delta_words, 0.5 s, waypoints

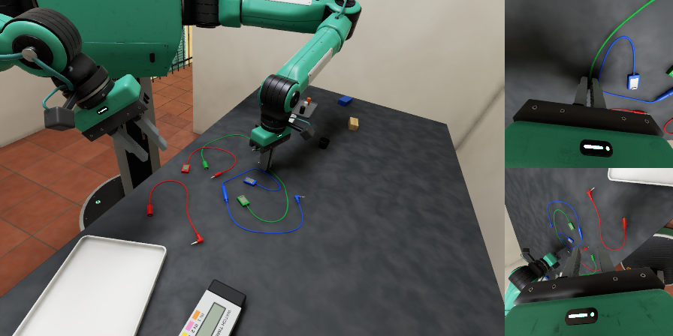R -147 303 403, 53 84 12, -82 55 -18, 32. L 96 453 583, 1 100 0, -69 1 -72, 7. Camera 468, 8 63 78, 99 -13 0

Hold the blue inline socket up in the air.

R up 1 L down 1 open 15
